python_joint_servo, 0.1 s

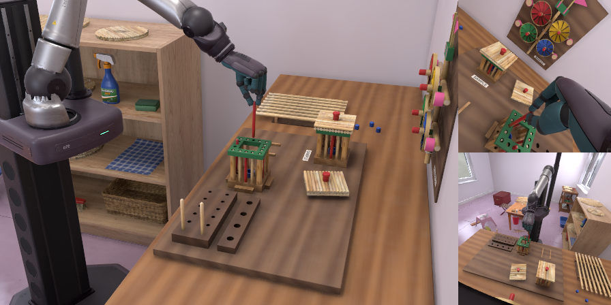R joints -81 26 -59 104 -128 -23 145, 507 306 238, 11 7 -99, 88 46 13, 0, tips 15 37 124, 16 55 126, 6 45 64, -10 41 58, -21 41 52. Torso joints 672. Base. Camera 1224 -633 684, -58 68 -45, 76 65 0
arm.servo_j([-1.416, 0.455, -1.033, 1.814, -2.237, -0.403, 2.530])
arm.gripper.move(0.000)
arm.move_thumb(0.015, 0.037, 0.124)
arm.move_index(0.016, 0.055, 0.126)
arm.move_middle(0.006, 0.045, 0.064)
arm.move_ring(-0.010, 0.041, 0.058)
arm.move_little(-0.021, 0.041, 0.052)
torso.move(0.672)
base.move(0.000, 0.000, 0.000)

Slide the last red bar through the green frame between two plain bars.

arm.servo_j([-1.388, 0.446, -0.992, 1.836, -2.199, -0.361, 2.485])
arm.move_thumb(0.016, 0.045, 0.122)
arm.move_index(0.017, 0.046, 0.124)
arm.move_ring(-0.011, 0.042, 0.057)
